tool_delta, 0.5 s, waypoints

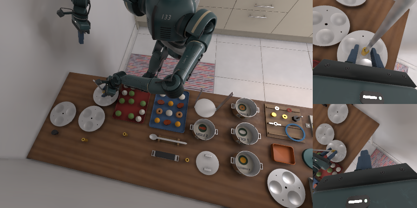R -462 587 632, -39 86 -32, -61 2 80, 0. L -373 774 399, -70 71 -3, -4 1 100, 36. Base. Camera 833, -5 93 37, 100 6 0

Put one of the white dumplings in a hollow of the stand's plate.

R500500500 L485512427504494495506 B500500500
